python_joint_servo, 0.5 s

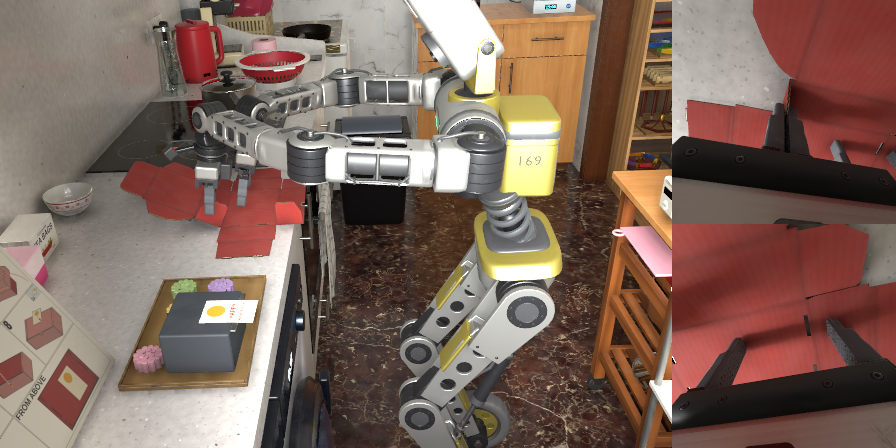R joints 85 23 -83 74 -104 85 -135, 570 -103 16, 21 2 -98, 11 -99 0, 100. L joints 93 5 -88 46 -95 88 -133, 606 60 54, 15 1 -99, 11 -99 1, 2. Torso joints 369. Base. Camera 173 1309 684, 11 -88 -47, -99 -10 -5
right.servo_j([1.490, 0.395, -1.449, 1.291, -1.817, 1.487, -2.361])
right.gripper.move(0.100)
left.servo_j([1.629, 0.095, -1.544, 0.809, -1.653, 1.532, -2.315])
left.gripper.move(0.002)
torso.move(0.369)
base.move(0.000, 0.000, 0.000)

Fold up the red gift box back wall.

right.servo_j([1.467, 0.377, -1.475, 1.260, -1.845, 1.470, -2.340])
left.servo_j([1.613, 0.215, -1.550, 1.134, -1.649, 1.554, -2.110])
left.gripper.move(0.004)
torso.move(0.368)
